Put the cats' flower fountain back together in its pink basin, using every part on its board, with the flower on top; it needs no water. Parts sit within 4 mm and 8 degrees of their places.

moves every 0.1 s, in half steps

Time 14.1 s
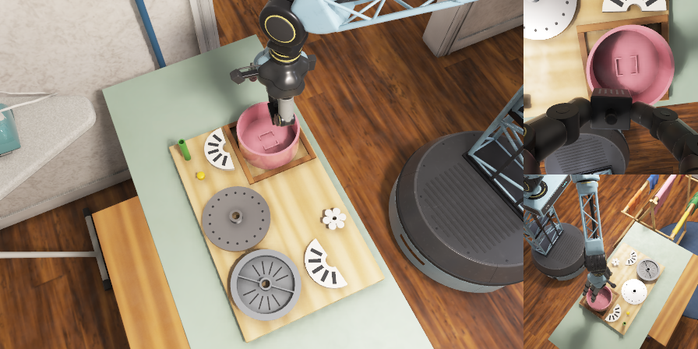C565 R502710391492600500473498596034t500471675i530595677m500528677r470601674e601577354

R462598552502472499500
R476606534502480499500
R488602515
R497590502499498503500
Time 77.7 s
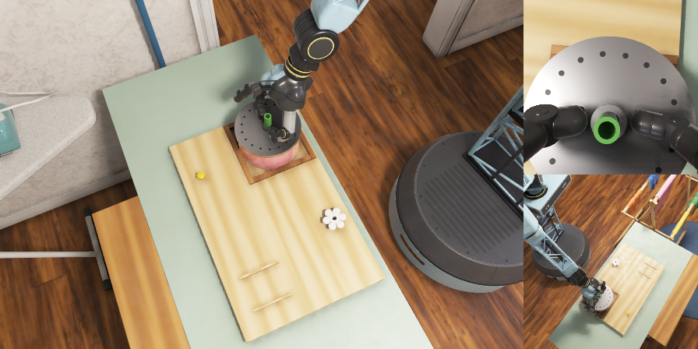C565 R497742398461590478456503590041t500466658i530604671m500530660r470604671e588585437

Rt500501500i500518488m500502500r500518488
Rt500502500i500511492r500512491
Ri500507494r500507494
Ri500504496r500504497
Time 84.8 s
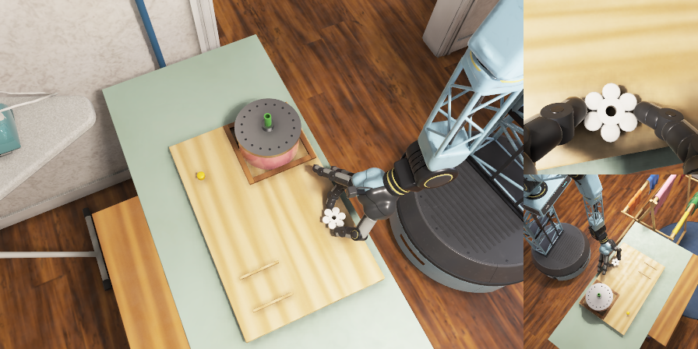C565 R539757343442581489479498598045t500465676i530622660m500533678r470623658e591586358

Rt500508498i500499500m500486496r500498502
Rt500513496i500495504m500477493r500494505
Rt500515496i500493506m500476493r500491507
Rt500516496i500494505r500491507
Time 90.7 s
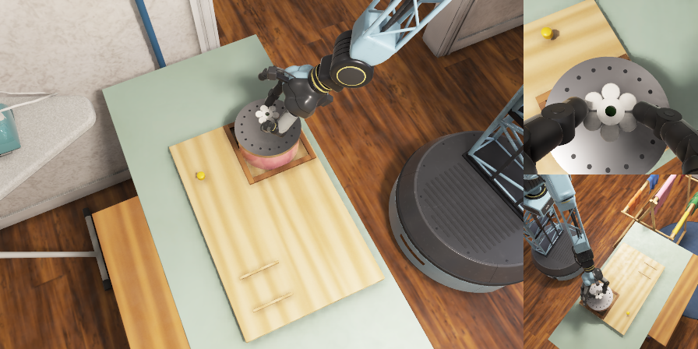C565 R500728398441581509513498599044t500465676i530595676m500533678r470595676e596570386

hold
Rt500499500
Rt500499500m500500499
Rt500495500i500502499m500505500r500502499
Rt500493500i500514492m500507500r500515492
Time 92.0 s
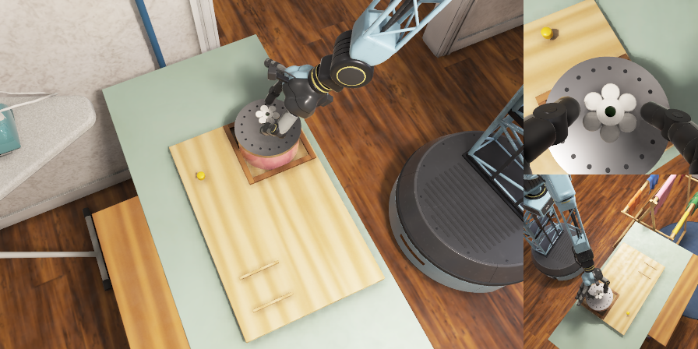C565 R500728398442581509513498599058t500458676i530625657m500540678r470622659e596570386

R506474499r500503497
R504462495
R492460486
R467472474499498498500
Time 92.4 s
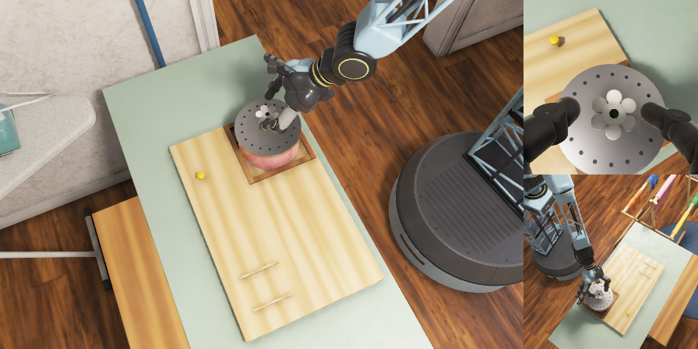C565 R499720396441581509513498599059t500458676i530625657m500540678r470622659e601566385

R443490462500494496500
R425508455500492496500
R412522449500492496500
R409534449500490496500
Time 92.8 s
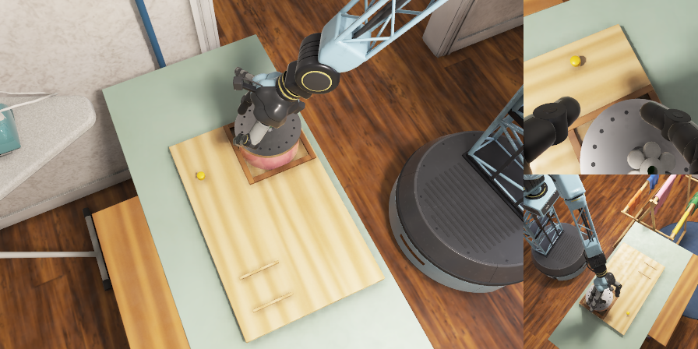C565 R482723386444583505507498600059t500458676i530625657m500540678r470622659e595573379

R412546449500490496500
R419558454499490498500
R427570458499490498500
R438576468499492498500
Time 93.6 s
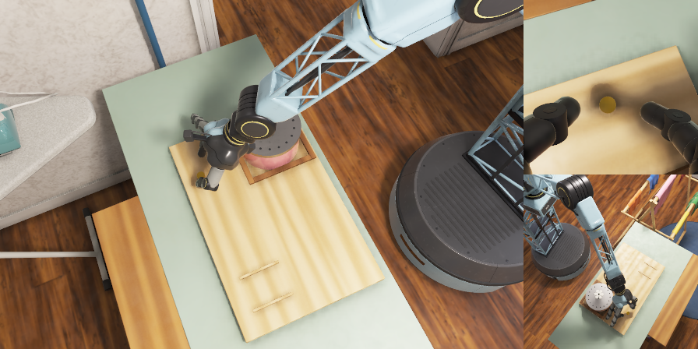C565 R459748373449586500497498600059t500458676i530625657m500540678r470622659e574604374

R497514499
hold
hold
hold
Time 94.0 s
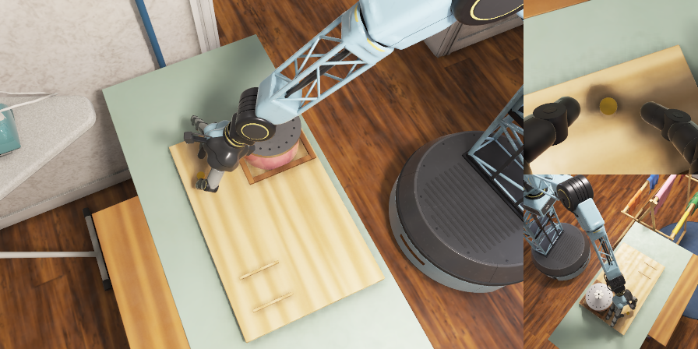C565 R458750373448585500497499600059t500458676i530625657m500540678r470622659e573606374

R496514500t500501500m500499500r500503498
R490528499t500505500m500496500
R492532498t500508500m500492500
R494524499t500511500m500490500
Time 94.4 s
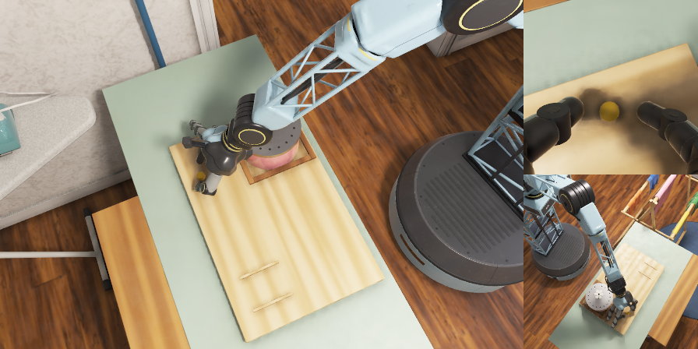C565 R456756372448586500497499600048t500463676i530625657m500534678r470624657e571610374

R500516500t500501500m500499500
Rt500506499i500498502m500491499r500497503
R501502502t500502500i500500499m500499500r500501500
Rt500504500m500496500
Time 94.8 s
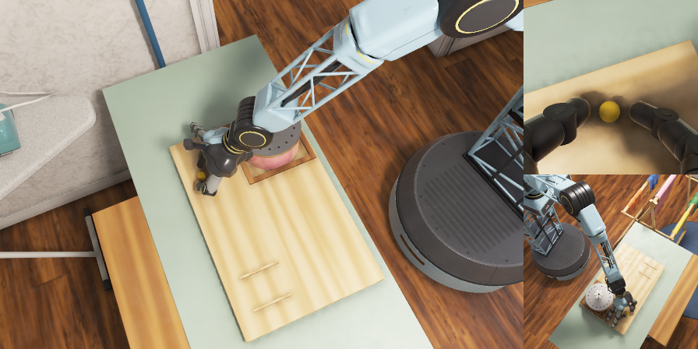C565 R457757373448585500497499600038t500468675i530623658m500528677r470624658e570612374

R500500500t500500501i500501499m500500501r500501499
Rt500506499i500501499m500491498r500498502
Rt500501500i500504496m500500501r500501499
Rt500502500m500499500
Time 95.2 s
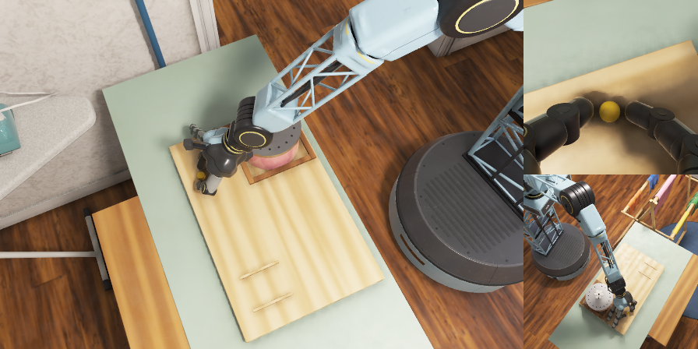C565 R457757373448585500497499600030t500471675i530620661m500524677r470623659e570612374

Rm500501501
Rt500504500m500496500
hold
Rt500504500m500496500
Rt500504500m500496500
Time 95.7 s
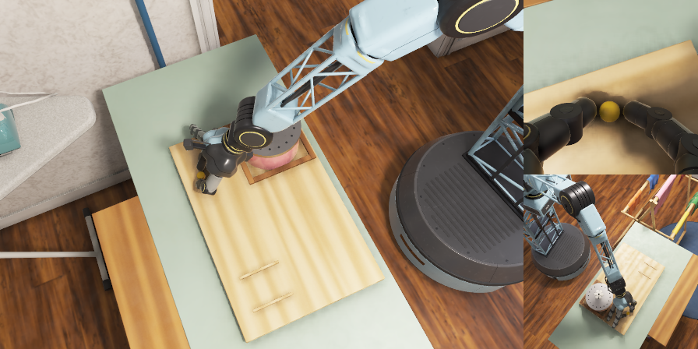C565 R457757373448585500497499600025t500474675i530620661m500522678r470623658e570612374

Rt500504500m500496500
Rt500504500m500496500
Rt500504500m500496500
Rt500501500m500499500
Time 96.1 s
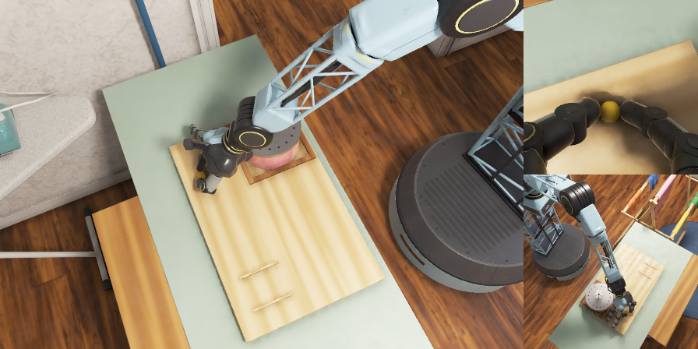C565 R457757373448585500497499600017t500478676i530620661m500519678r470623658e570612374

Rt500502499i500504496m500495498r500501499
Rt500506498i500501500m500489496r500497502
Rt500509497i500496503m500486494r500493506
Ri500493505m500487495r500491507
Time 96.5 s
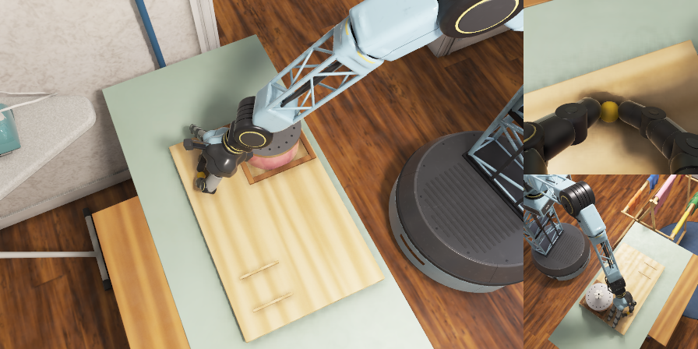C565 R457757373448585500497499600015t500478675i530619662m500517678r470619662e570612374

Rt500509497i500492506m500487495r500493505
Ri500492505r500494504
Ri500492505r500494504
R501496502i500492505r500493504
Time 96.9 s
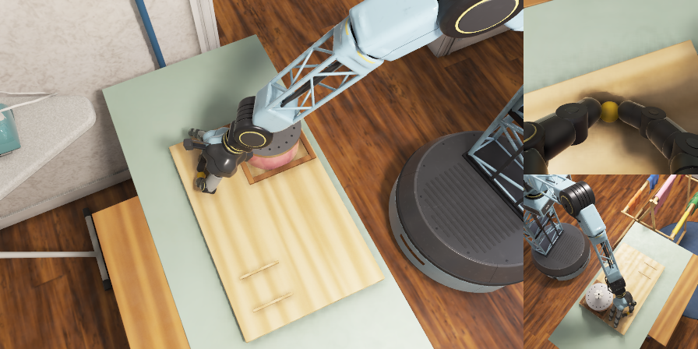C565 R457757373448585500497499600014t500479675i530608669m500517677r470609669e570612374

R504478502i500492505r500494504
R508458505i500492504r500495503
R522434512
R538420523
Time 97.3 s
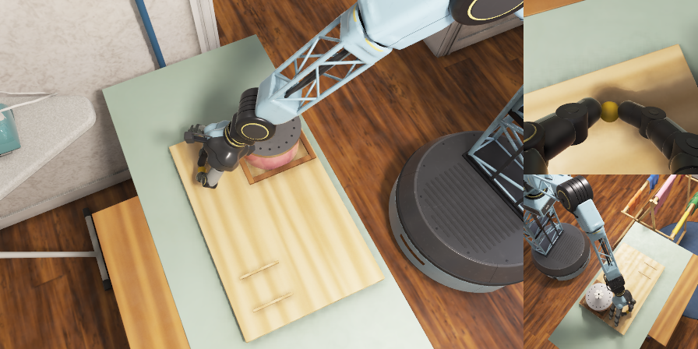C565 R459749374448585500497499600014t500479675i530599675m500517677r470603673e574604375

R557410535i500496502r500499501
R569412542
R575418545
R581426551r500503498
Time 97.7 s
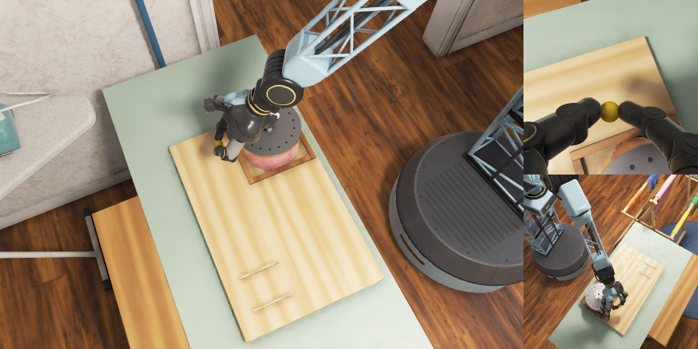C565 R473730382447585500497499600014t500479675i530595676m500517677r470602674e585583383

R588434554
R591444554
R588462554r500500499
R578482546
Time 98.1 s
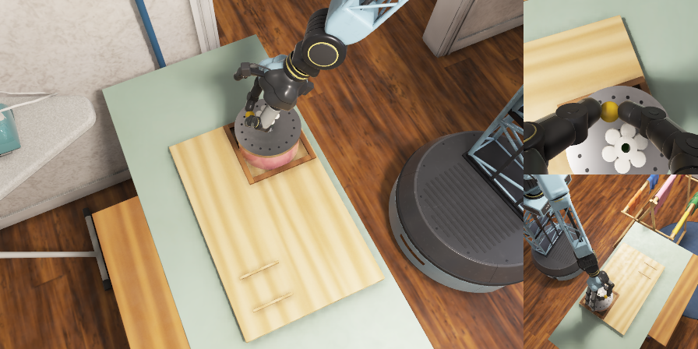C565 R492718394447585500497498600014t500479675i530595677m500517677r470605672e599566395

R552506531r500497502
R527524516r500494503
R509522506
R501510502r500498501
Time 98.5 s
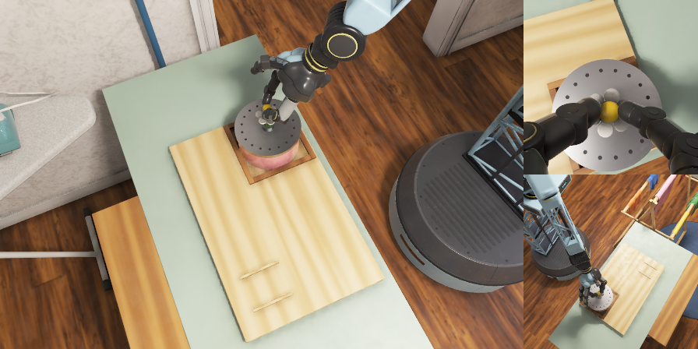C565 R499720398448585500497499600014t500479675i530595677m500517677r470600674e600565401

Rr500497501
hold
hold
R502504499
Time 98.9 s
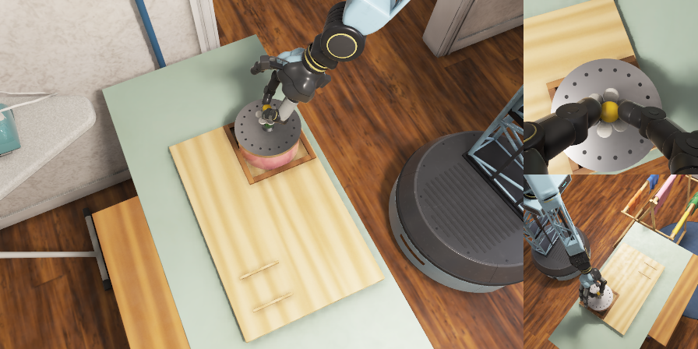C565 R499721399448585500497499600014t500479675i530595677m500517677r470596676e600565401

R501508497
R499510498
R500508500
R501506502
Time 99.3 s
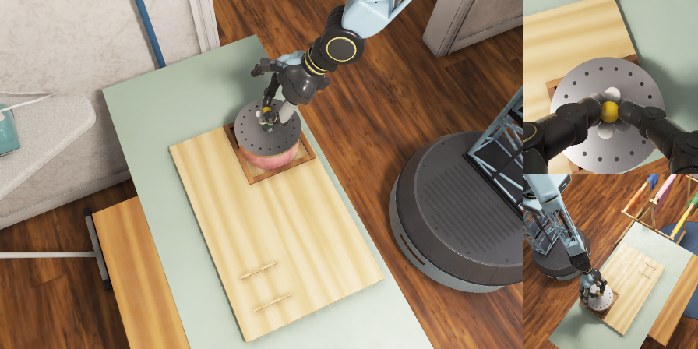C565 R499723398448585500497499600014t500479675i530595677m500517677r470596676e599566401

R500504500
R500504500
hold
hold
R500500500
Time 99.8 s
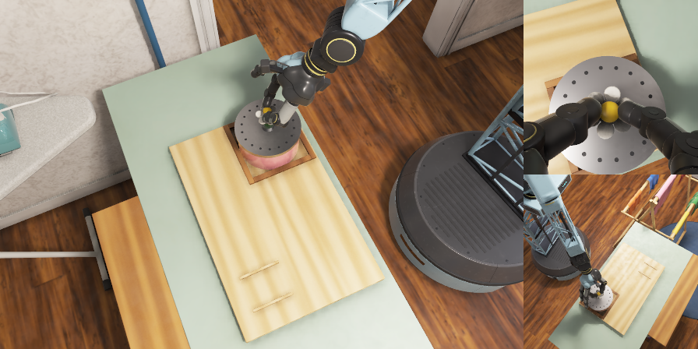C565 R499724398448585500497499600014t500479675i530595677m500517677r470596676e598567402

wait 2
Rt500507498m500490497r500499500
Rt500502499m500497499
Rt500499500m500500499r500501500
Rm500500499r500501500
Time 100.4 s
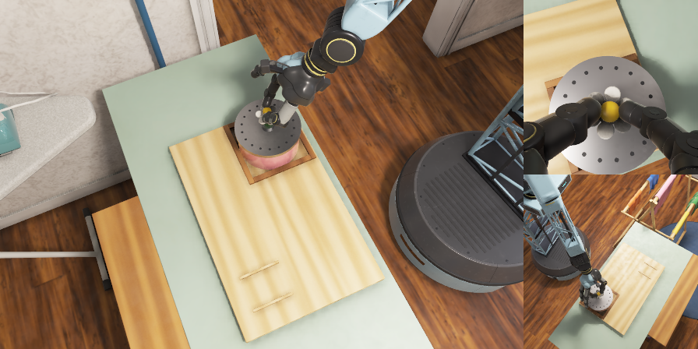C565 R499724398448585500497499600016t500478676i530595677m500518678r470595676e598567402

Rt500499500m500501500
Rt500499500
Rt500497500m500503500
Rt500493500i500510495m500508500r500509495
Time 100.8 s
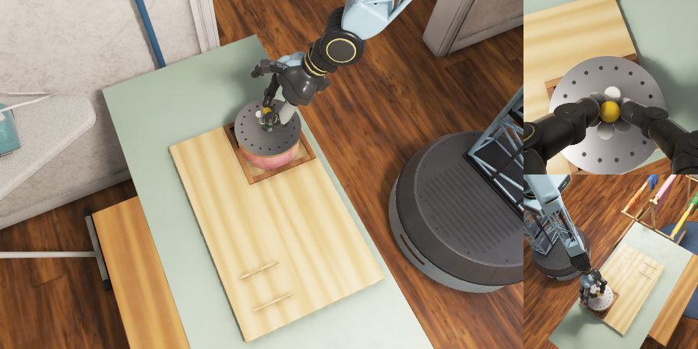C565 R499724398448585500497499600020t500477676i530595677m500520678r470596676e598567402

Rt500490500i500517491m500511500r500517490
Rt500488500i500521487m500512500r500519489
Rt500488500i500518487m500512500r500518488
Rt500488500i500512491m500512500r500512491
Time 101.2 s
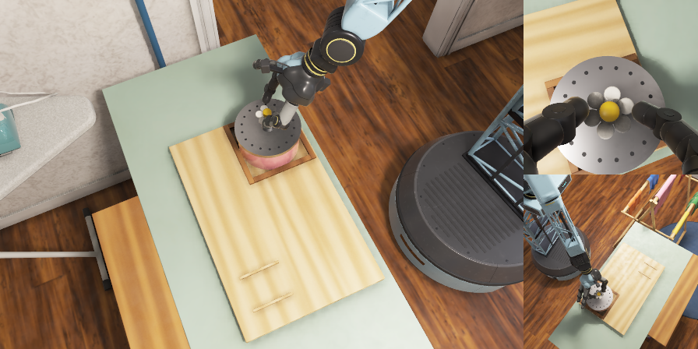C565 R499724398448585500497499600041t500466676i530613666m500531678r470614666e598567402

Rt500488500i500508493m500512500r500507494
Rt500491500m500509500r500504496
Ri500502498
Ri500503497r500502498
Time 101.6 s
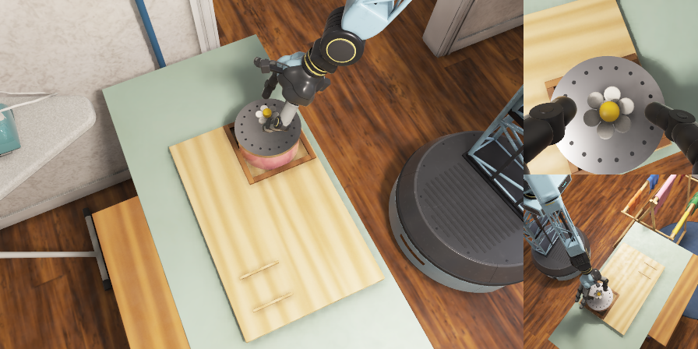C565 R499724398448585500497499600067t500454676i530620661m500544678r470623658e598567402

Ri500503497
R500498500i500505496
R502496499i500503497
R509484499
R517468501i500505496
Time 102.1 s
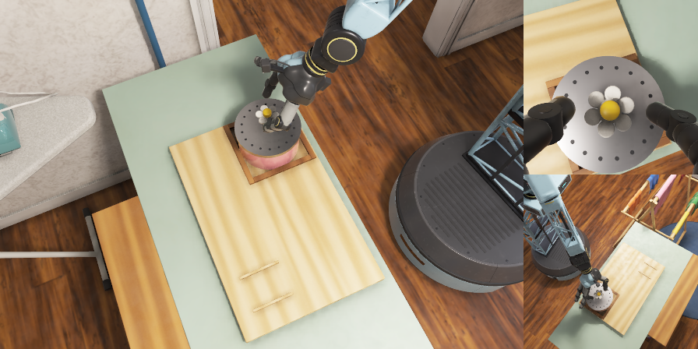C565 R500722398448585500497499600069t500453676i530620662m500545678r470624657e600565401

R527450502i500505496
R534440502
R540436501i500503497
R545438500
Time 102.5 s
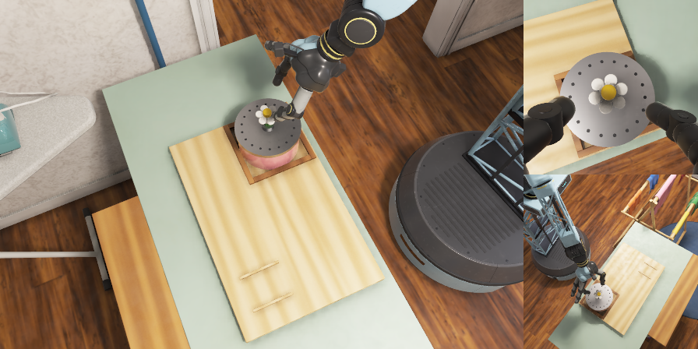C565 R507710399448585500497499600069t500453676i530624658m500545678r470624657e611556401

R549444500
R549452503
R542468502
R532484501
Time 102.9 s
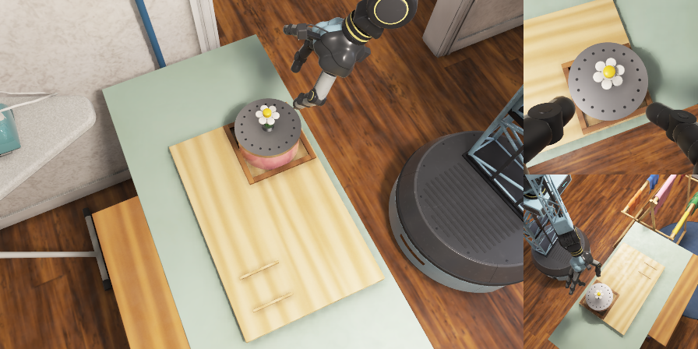C565 R516700399448585500497499600069t500453676i530625657m500545678r470624657e624548400

R516494499
R504498500
hold
hold
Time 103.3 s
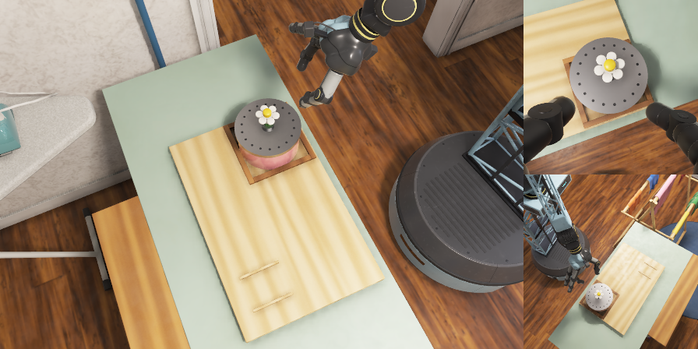C565 R520699399448585500497499600069t500453676i530625657m500545678r470624657e626547400

hold
hold
hold
hold
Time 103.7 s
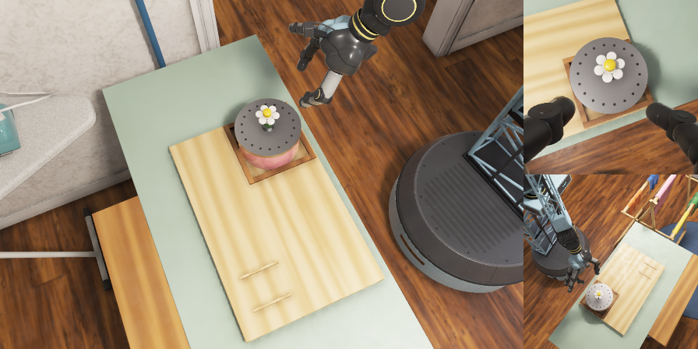C565 R520699399448585500497499600069t500453676i530625657m500545678r470624657e626547400

hold
hold
hold
hold
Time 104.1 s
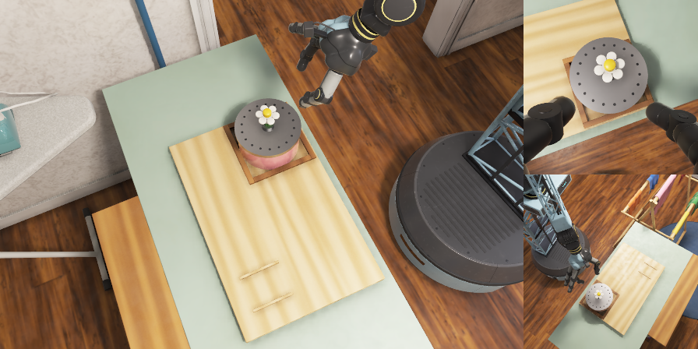C565 R520699399448585500497499600069t500453676i530625657m500545678r470624657e626547400

done
